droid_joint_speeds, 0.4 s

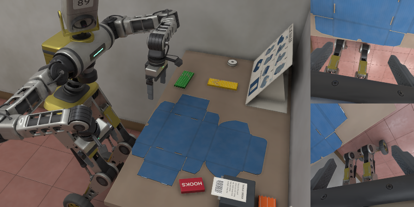R joints 29 88 -14 108 -71 96 -140, 354 -381 174, 4 32 -95, -29 -90 -31, 110. L joints 105 8 -85 87 105 -98 81, 402 -35 220, 0 0 -100, 0 -100 0, 110. Torso joints 349. Base. Camera 833 -992 985, -32 71 -63, 91 41 -1

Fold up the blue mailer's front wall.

[0.99, -0.51, -1.17, -0.14, -0.24, -0.07, 0.10, 0.00, 0.01, 0.00, 0.01, -0.01, 0.01, -0.01, 0.00, 0.00, -0.007, 0.000, 0.000, 0.000]
